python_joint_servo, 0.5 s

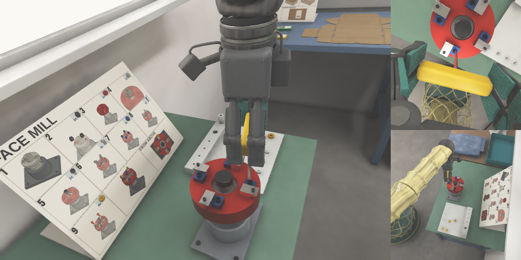R joints 124 12 67 93 -57 -76 69, 697 135 270, 0 0 -100, 2 -100 0, 83. Torso joints 571. Base. Camera 658 434 522, 30 -73 -61, -95 -28 -14
arm.servo_j([2.167, 0.208, 1.176, 1.621, -0.990, -1.332, 1.202])
arm.gripper.move(0.083)
torso.move(0.571)
base.move(0.000, 0.000, 0.000)

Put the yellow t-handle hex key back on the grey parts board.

arm.servo_j([2.140, 0.335, 1.201, 1.634, -1.043, -1.400, 0.827])
arm.gripper.move(0.073)
torso.move(0.569)
